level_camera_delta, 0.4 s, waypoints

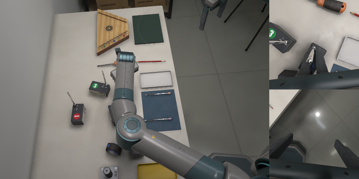R 362 914 945, 0 100 0, 77 0 64, 128. L -103 1054 666, -13 97 19, 85 0 53, 9. Camera 1126, -4 86 51, 100 4 0

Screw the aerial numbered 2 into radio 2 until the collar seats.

R500500501500500500500 L499504499500530500491
